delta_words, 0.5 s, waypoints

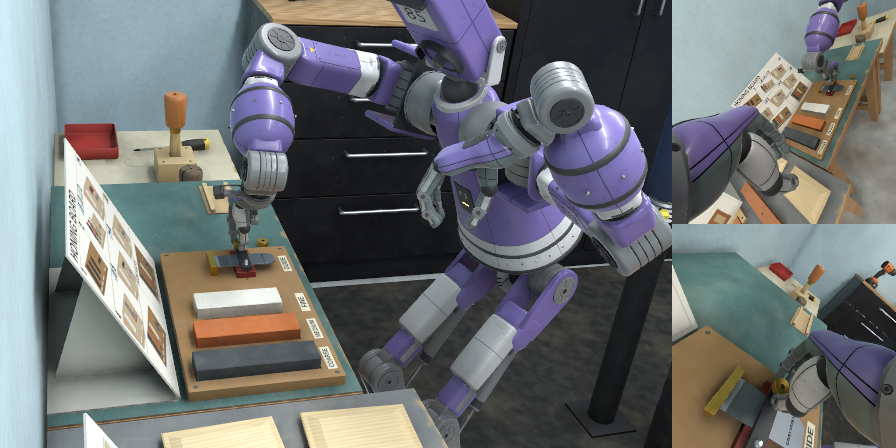R -115 777 1420, 1 100 1, -31 0 95, 18, tips 15 29 124, 23 63 125, 6 63 125, -10 43 57. L 210 494 1024, 0 100 0, 95 0 -30, 30, tips 15 -24 124, 21 -69 126, 4 -69 125, -12 -70 122. Base. Camera 834, 4 45 89, 100 -9 0

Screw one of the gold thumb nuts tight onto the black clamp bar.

R left 1 up 1 away 1 cw 3 close 14t501505499i500497500m500499500r500500501 L right 1 tipaway 0 close 1t500500500i500500500m500501499r500500500 B500500500
